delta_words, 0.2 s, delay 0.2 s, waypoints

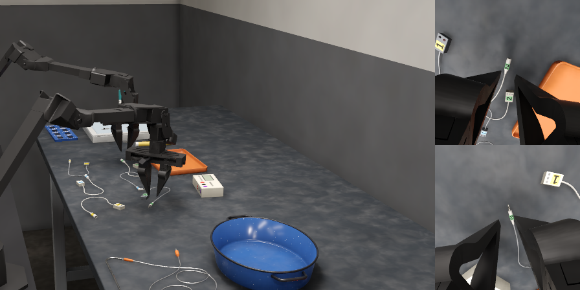R -153 606 1760, -5 100 -1, -97 -5 24, 21. L -274 599 2141, -4 100 0, 89 4 45, 21. Camera 649, 0 26 96, 100 -2 0

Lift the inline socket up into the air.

R left 4 down 27 away 7 tipaway 1 ccw 1 tipright 2 open 1 L down 30 away 1 tipaway 0 open 1
